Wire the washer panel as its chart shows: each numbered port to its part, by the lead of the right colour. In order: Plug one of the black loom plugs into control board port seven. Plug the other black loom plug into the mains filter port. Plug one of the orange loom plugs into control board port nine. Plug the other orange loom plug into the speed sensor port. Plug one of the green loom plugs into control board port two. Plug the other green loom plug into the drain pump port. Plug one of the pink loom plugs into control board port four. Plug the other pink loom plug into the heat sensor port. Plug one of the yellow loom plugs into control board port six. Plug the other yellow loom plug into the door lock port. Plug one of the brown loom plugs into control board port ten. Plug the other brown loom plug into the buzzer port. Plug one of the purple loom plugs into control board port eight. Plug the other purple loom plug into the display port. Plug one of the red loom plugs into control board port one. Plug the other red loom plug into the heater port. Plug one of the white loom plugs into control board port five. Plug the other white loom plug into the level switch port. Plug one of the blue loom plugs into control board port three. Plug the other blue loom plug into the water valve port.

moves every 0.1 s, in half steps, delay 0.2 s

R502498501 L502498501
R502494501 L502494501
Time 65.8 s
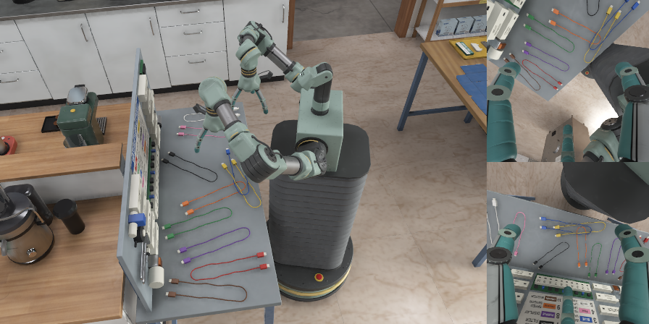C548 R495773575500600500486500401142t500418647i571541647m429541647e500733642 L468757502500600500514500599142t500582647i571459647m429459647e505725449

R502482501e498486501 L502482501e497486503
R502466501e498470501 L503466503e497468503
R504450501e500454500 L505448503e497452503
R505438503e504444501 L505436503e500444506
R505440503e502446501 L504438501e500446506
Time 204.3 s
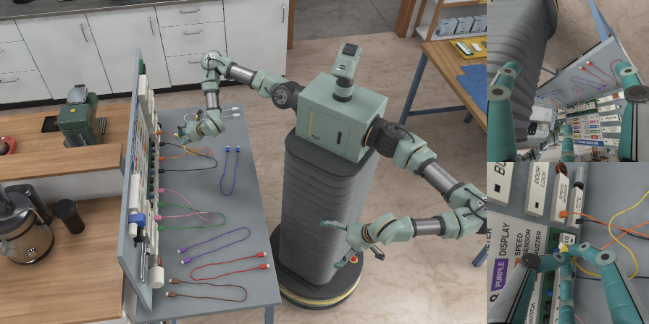C548 R415820577427558537551582473005t500497640i514502646m486504646e457751617 L571804429459585533479527406142t500582647i571459647m429459647e665751420

R493538462499476498500m530489479
R492538461499474498500
R493536462499474498500
R493534462499474498500i469493480
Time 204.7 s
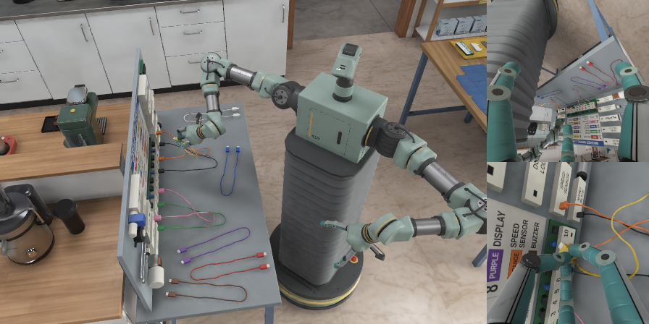C548 R414825572424558530554581478005t500497640i514502646m486504646e456755615 L571804429459585533479527406142t500582647i571459647m429459647e665751420

R491534463499474498500
R492534465499474498500
R490534467498474499500
R490532467498474499500
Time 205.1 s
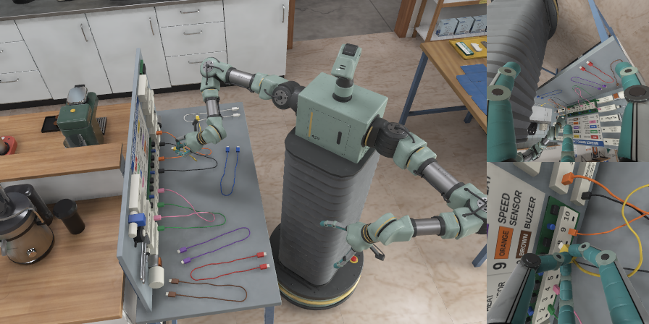C548 R412831565421559517558581488005t500497640i514502646m486504646e456759614 L571804429459585533479527406142t500582647i571459647m429459647e665751420

R488530468499476498500
R488532466499474498500
R480546454499470496500
R470562442499468496500
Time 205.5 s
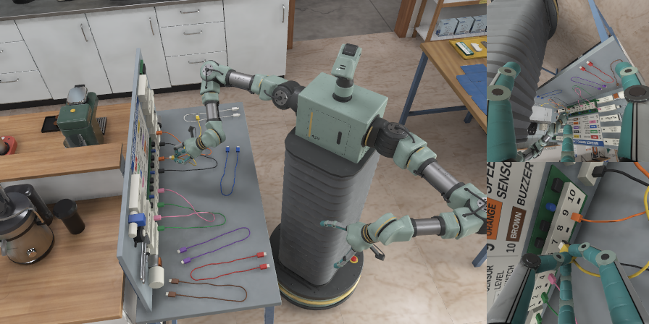C548 R409838558420560505560580496005t500497640i514502646m486504646e456762613 L571804429459585533479527406142t500582647i571459647m429459647e665751420

R457566442499474496500
R454558451
R466536471500494500500
hold
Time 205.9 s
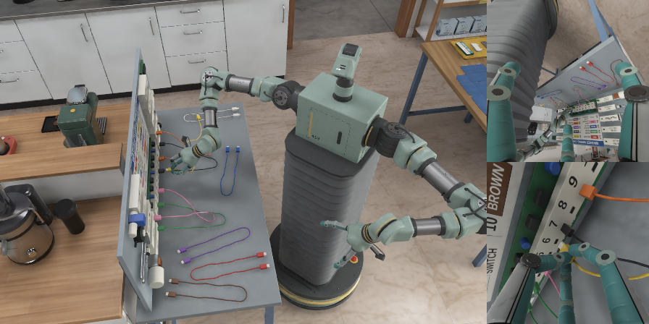C548 R403849548422562491562578507005t500497640i514502646m486504646e455772609 L571804429459585533479527406142t500582647i571459647m429459647e665751420

hold
hold
hold
hold
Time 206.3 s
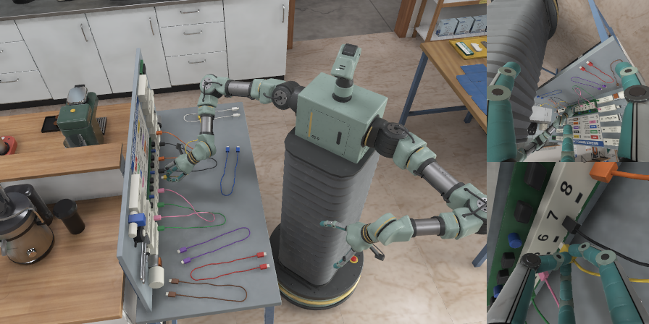C548 R400852545422562490562578508005t500497640i514502646m486504646e455774608 L571804429459585533479527406142t500582647i571459647m429459647e665751420

R496494501498500494500
R492490500499500490500
R490488501t500505498
R492494502
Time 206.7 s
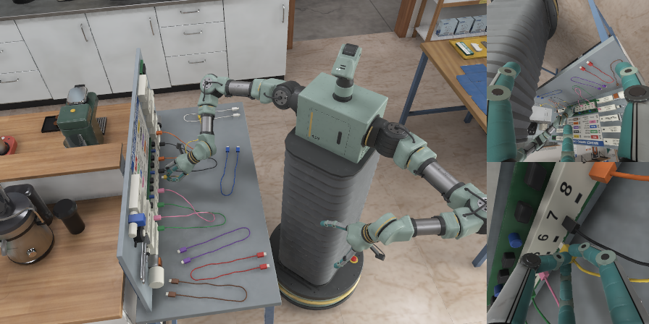C548 R400852545423563490563577507005t500497640i514502646m486504646e454773608 L571804429459585533479527406142t500582647i571459647m429459647e665751420

R490496501
R487496500i470494481m529490480
R487496498t500504498i471494482m528490481
R487498498t500503498m528491481
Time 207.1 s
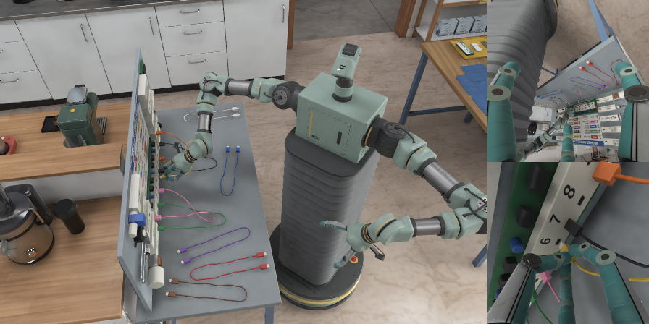C548 R397851545425565490565576507004t500498641i514502646m486504646e454773608 L571804429459585533479527406142t500582647i571459647m429459647e665751420

R487498500i472495483m527491482
R487498500
R490496501
Ri471494482m528490481
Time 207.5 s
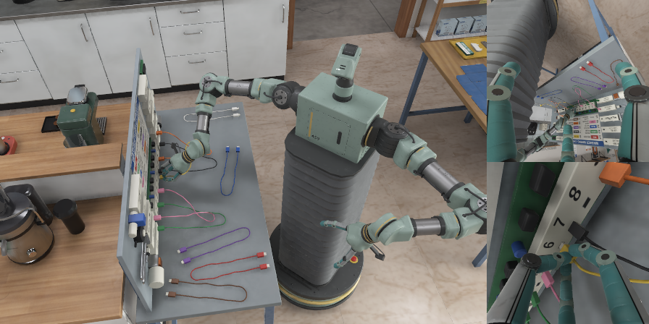C548 R395851545425566490565575508005t500498641i514502646m486504646e454773607 L571804429459585533479527406142t500582647i571459647m429459647e665751420

hold
hold
R490498501
R484498501
R479498500
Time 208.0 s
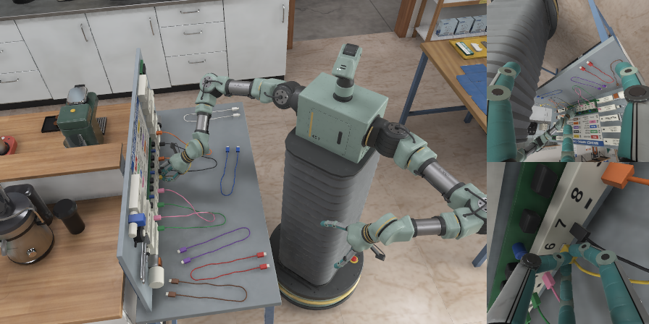C548 R395851545425566490565575508004t500498640i514502646m486504646e454773607 L571804429459585533479527406142t500582647i571459647m429459647e665751420

R477496499i471493481m529489480
Ri470492481
Rt500503499
R497498503
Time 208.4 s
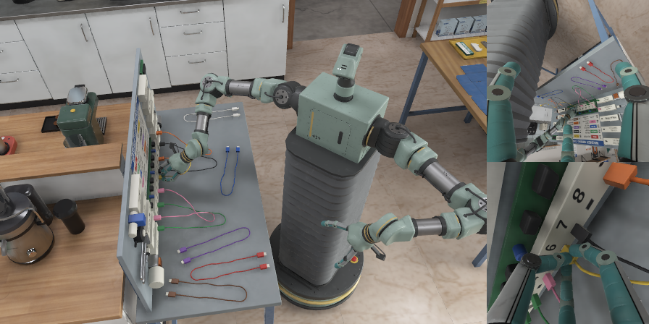C548 R393851544426566490566575508004t500498640i514502646m486505646e454774607 L572804429459585533479527406142t500582647i571459647m429459647e665751420

R506498505
R506498505
R505496503i471493481
Rt500503498i471494482m528490481
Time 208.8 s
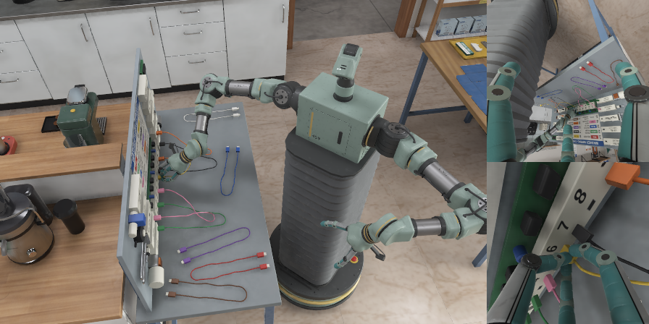C548 R393851544425566490565575508005t500498641i514502646m486504646e454774607 L571804429459585534479527406142t500582647i571459647m429459647e665751420

Rt500502499i472494483
Rm527490482
Rt500489502i493499496m508498495
Rt500489500i507504500m493504500
Rt500490499i507505499m493505499
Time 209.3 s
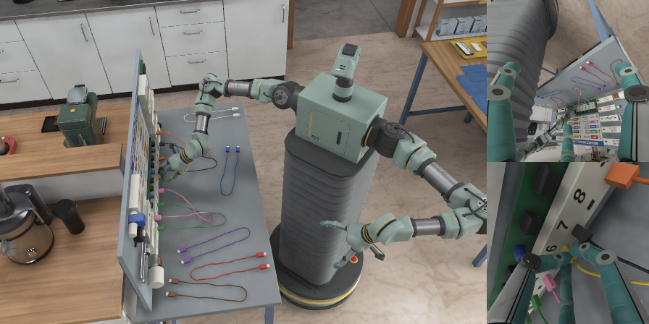C548 R393852544425565490565576507005t500497641i514502646m486504646e454773607 L571804429459585533479527406142t500582647i571459647m429459647e665751420

Rt500490500i507505499m493506499
Rt500496502i508505500m497503500
Rt500499502i506502502m502499501
Ri502499503m504497501
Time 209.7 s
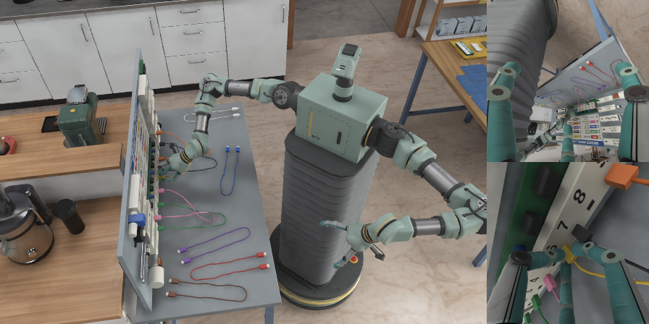C548 R394851545425565490565576507023t500484641i519506644m479509645e454773607 L571804429459585533479527406142t500582647i571459647m429459647e665751420

Ri494494501
Ri494493501
Ri494492500
Ri496496500
